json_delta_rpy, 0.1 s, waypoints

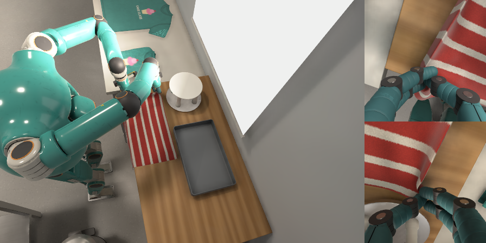R 490 178 53, 15 14 -98, -31 95 9, 0, tips 0 -7 145, 12 0 145, -12 4 147. L 331 181 54, 8 8 -99, 32 -95 -5, 0, tips 0 5 145, 12 8 142, -12 -6 146. Base. Camera 334 -547 1059, 21 44 -87, 96 -25 11

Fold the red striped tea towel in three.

{"right": {"position": {"x": 1.8, "y": -5.1, "z": 10.0}, "rotation": {"roll": 0.0, "pitch": -0.2, "yaw": 0.1}, "thumb": {"thumb_x": 0.0, "thumb_y": 28.0, "thumb_z": -18.0}, "index": {"index_x": 0.0, "index_y": -17.2, "index_z": -10.6}, "middle": {"middle_x": 0.0, "middle_y": -24.4, "middle_z": -14.4}}, "left": {"position": {"x": -1.3, "y": -4.9, "z": 10.0}, "rotation": {"roll": 0.0, "pitch": 0.1, "yaw": 0.0}, "thumb": {"thumb_x": 0.0, "thumb_y": -27.6, "thumb_z": -18.8}, "index": {"index_x": 0.0, "index_y": 11.7, "index_z": -7.9}, "middle": {"middle_x": 0.0, "middle_y": 23.3, "middle_z": -12.6}}, "base": {"forward": -0.2, "left": 0.0, "turn_left": 0.0}}
